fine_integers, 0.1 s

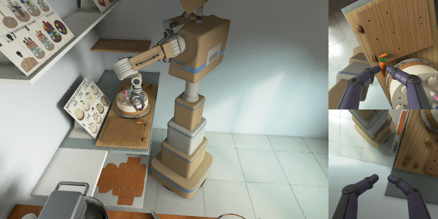R 358 -176 1111, 1 0 -100, 72 69 1, 19, tips 0 -18 146, 0 17 146. L 195 391 1011, 1 0 -100, 97 23 1, 10, tips 0 14 146, 0 -13 147. Base. Camera -593 1195 1893, 45 -64 -62, -80 -59 3
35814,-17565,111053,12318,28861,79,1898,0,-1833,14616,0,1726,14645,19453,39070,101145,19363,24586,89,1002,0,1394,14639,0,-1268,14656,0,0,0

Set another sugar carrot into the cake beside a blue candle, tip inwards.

35861,-17591,111060,12321,28870,104,1931,0,-1838,14613,0,1735,14640,22674,34475,102926,13465,28362,44,0,0,1169,14488,0,-967,14556,-6,5,5
